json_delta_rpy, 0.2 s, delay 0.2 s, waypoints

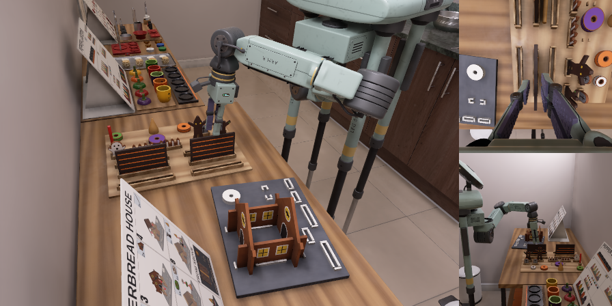R 586 -52 130, 13 -5 -99, -35 -94 0, 21. Base. Camera 1081 579 618, -53 -61 -59, -77 64 3

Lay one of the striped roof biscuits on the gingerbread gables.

{"arm": {"position": {"x": 4.4, "y": -2.4, "z": -43.0}, "rotation": {"roll": -0.1, "pitch": 0.1, "yaw": -0.4}}, "base": {"forward": 0.0, "left": 0.4, "turn_left": 0.0}}
